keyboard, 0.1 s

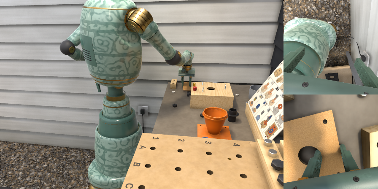R 295 651 1681, -1 100 1, -98 -1 21, 40. L -298 666 1727, 11 99 -5, 55 -1 84, 110. Base. Camera 1395, -1 39 92, 100 4 0

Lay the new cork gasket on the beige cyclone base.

R> a1 r15 s1 x10
